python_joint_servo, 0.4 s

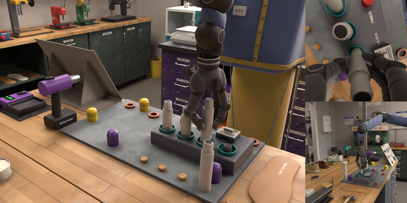R joints 107 9 -111 96 -68 16 22, 728 113 1017, -3 3 -100, -91 42 4, 21, tips 0 -22 175, 15 22 177, -15 22 178. Torso joints 756. Base. Camera 1459 473 1428, -73 -56 -39, -61 79 0
arm.servo_j([1.859, 0.156, -1.942, 1.678, -1.193, 0.277, 0.381])
arm.gripper.move(0.021)
arm.move_thumb(0.000, -0.022, 0.175)
arm.move_index(0.015, 0.022, 0.177)
arm.move_middle(-0.015, 0.022, 0.178)
torso.move(0.756)
base.move(0.000, 0.000, 0.000)

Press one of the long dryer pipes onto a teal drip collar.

arm.servo_j([1.846, 0.153, -1.949, 1.672, -1.187, 0.269, 0.377])
arm.gripper.move(0.006)
arm.move_thumb(0.000, 0.005, 0.163)
arm.move_index(0.015, 0.000, 0.169)
arm.move_middle(-0.015, -0.002, 0.169)
torso.move(0.755)
